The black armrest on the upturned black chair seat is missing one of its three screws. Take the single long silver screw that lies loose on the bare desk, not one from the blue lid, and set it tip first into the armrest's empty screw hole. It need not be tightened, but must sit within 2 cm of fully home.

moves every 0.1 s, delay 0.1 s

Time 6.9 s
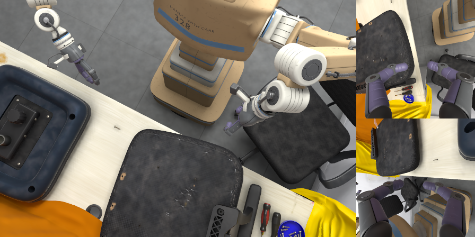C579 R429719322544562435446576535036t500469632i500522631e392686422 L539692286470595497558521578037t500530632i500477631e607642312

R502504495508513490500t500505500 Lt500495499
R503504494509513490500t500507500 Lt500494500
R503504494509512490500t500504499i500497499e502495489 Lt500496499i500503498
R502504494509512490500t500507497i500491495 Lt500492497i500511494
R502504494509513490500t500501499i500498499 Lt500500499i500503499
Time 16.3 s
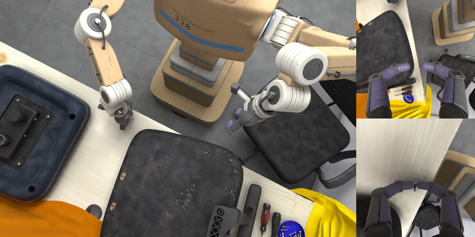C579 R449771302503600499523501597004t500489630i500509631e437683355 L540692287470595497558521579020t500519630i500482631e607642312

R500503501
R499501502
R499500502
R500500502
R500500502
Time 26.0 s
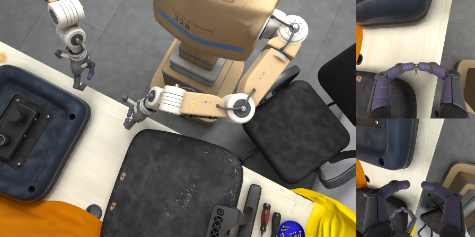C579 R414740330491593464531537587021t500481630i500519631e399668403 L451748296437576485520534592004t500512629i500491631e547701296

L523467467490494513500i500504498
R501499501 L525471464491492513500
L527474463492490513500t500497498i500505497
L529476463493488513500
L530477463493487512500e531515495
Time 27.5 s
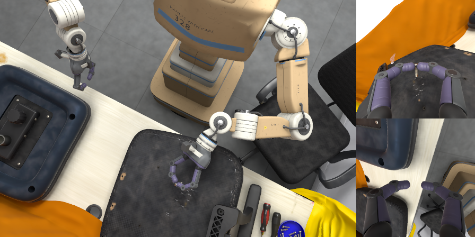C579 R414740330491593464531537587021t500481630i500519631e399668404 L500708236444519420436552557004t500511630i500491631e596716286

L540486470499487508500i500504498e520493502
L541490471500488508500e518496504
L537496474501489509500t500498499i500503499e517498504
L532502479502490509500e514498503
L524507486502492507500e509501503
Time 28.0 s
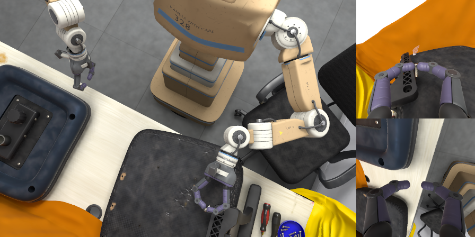C579 R414740330491593464531537587021t500481630i500519631e399668404 L521703219462511408417540540004t500511630i500491631e607713287

L514510494501494505500
L508507498
L502502501500499501500
hold
hold
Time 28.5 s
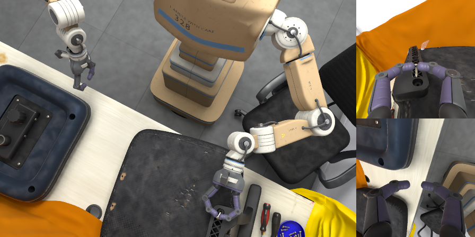C579 R414740330491593464531537587021t500481630i500519631e399668404 L529707214469511405411532532004t500511630i500491631e611714289

L500498501
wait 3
L500498501
L499497501
hold
hold
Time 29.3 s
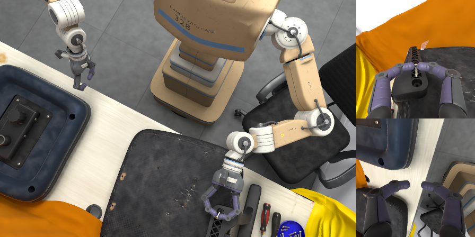C579 R414740330491593464531537587021t500481630i500519631e399668404 L528707214469511405411532532004t500511630i500491631e610714289

L500499502
hold
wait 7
L502503500499501500500
L504507500498501500500
L505509500
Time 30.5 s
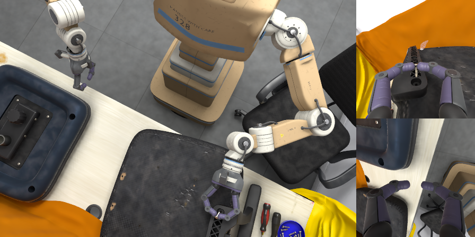C579 R414740330491593464531537587021t500481630i500519631e399668404 L528708214469510406411532533004t500511630i500491631e611714289

L505508501499500501500
L503507501
L503504501499501500500
L503501503
L503499507
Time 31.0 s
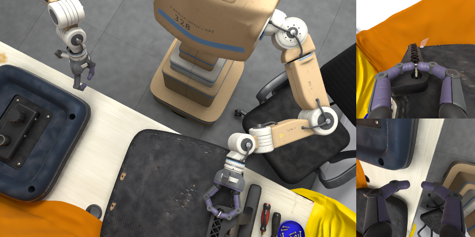C579 R414740330491593464531537587021t500481630i500519631e399668404 L530712214468508406411532533004t500511630i500491631e614714290

L502498508
L502497508
L502497508
L502497508e501495499
L502497505e500496499
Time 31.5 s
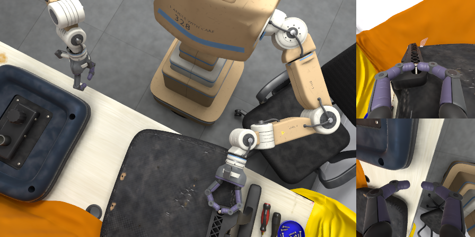C579 R414740330491593464531537587021t500481630i500519631e399668404 L531712218468508406411532533004t500511630i500491631e616714290

hold
L499497499
L497497497
L498497498
hold
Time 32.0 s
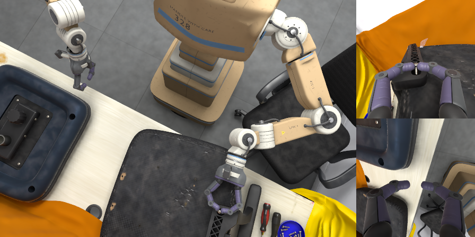C579 R414740330491593464531537587021t500481630i500519631e399668404 L531711218468508406411532533004t500511630i500491631e615713290

L501498501
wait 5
L501501502
L502503502
L502503502
L501501501
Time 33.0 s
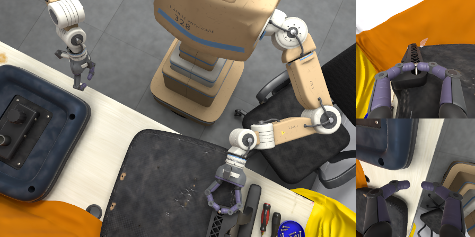C579 R414740330491593464531537587021t500481630i500519631e399668404 L531712218468508406411532533004t500511630i500491631e616713290

L500501500
L500501499
L501501499
hold
hold
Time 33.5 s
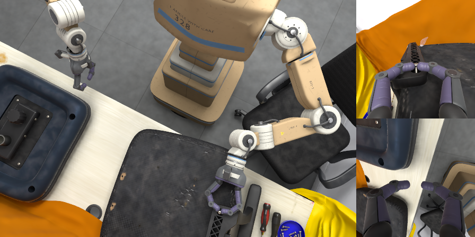C579 R414740330491593464531537587021t500481630i500519631e399668404 L531713217468508406411532533004t500511630i500491631e616713290

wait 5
L501501502
L502504502
hold
hold
hold
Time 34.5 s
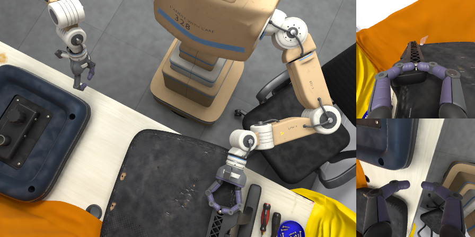C579 R414740330491593464531537587021t500481630i500519631e399668404 L532715217468508406411532533004t500511630i500491631e616714291

Lt500499499i500502499
Lt500501500i500501500
Lt500502500i500498500
Lt500504500i500495500
Lt500510500i500488500
Lt500508500
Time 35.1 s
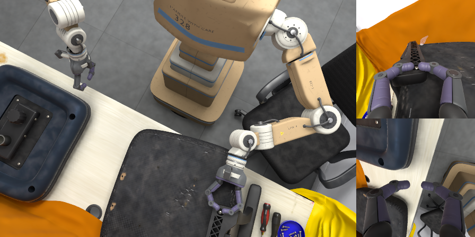C579 R414740330491593464531537587021t500481630i500519631e399668404 L532715217468508406411532533010t500514630i500488631e616714291

hold
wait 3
Li500500499
hold
L500496501
L499492502
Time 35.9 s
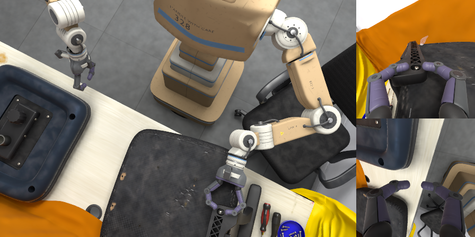C579 R414740330491593464531537587021t500481630i500519631e399668404 L532715217468508406411532533025t500521630i500479631e616714291

L496487504
L494481505
L493475507
L493470511
L494471513e483513497
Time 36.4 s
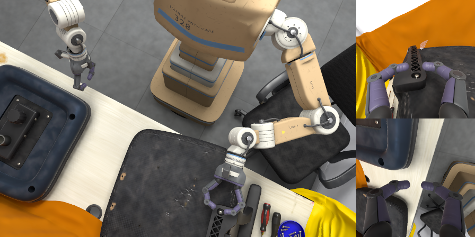C579 R414740330491593464531537587021t500481630i500519631e399668404 L529707219468508406411532533025t500521630i500479630e614713290

L497477512e479520500
L499485509e484517500
hold
L501496502
hold
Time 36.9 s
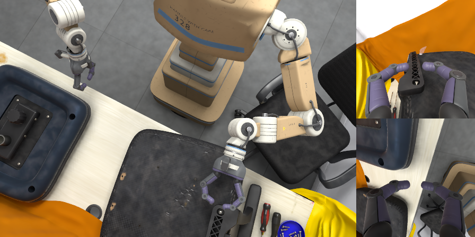C579 R414740330491593464531537587021t500481630i500519631e399668404 L527697224468508406411532533025t500521630i500479630e607721289

hold
hold
hold
hold
hold
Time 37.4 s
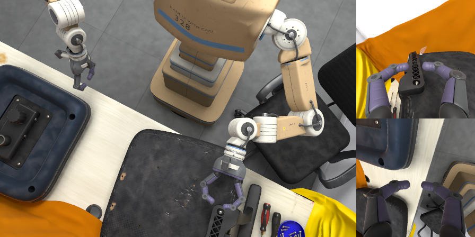C579 R414740330491593464531537587021t500481630i500519631e399668404 L528697224468508406411532533025t500521630i500479630e607720289

hold
hold
hold
hold
hold
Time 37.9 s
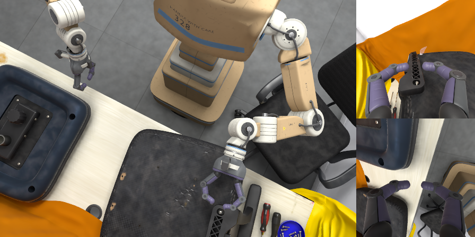C579 R414740330491593464531537587021t500481630i500519631e399668404 L528697224468508406411532533025t500521630i500479630e607720289

done
